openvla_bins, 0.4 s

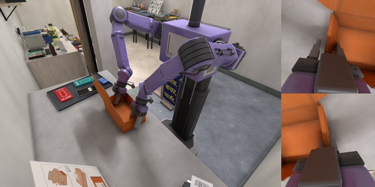R -172 53 952, -36 86 37, -57 -52 64, 13. L -37 164 792, -31 91 28, -56 -41 72, 49. Base. Camera 1465, 0 -78 -63

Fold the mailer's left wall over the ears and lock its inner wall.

128 128 128 128 128 128 17 129 128 128 124 129 125 115 128 128 128
